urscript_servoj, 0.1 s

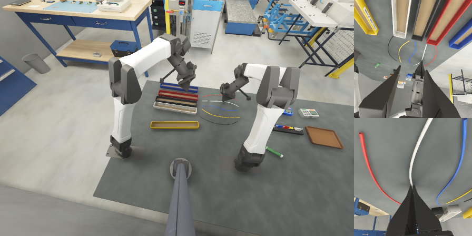R joints 1 33 86 60 62 -88, 469 -254 814, 1 47 -89, -100 1 0, 2. L joints 32 31 59 70 57 -55, 414 6 961, -5 -61 -79, 100 -6 -2, 45. Camera -91 8 1431, 53 6 -85, 11 -99 0
servoj([0.0141, 0.5743, 1.5089, 1.0399, 1.0873, -1.5396]) # right
rq_move(247) # right
servoj([0.5544, 0.5364, 1.0343, 1.2271, 0.9904, -0.9626]) # left
rq_move(102) # left

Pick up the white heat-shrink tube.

servoj([0.0141, 0.5737, 1.4974, 1.0484, 1.0873, -1.5396]) # right
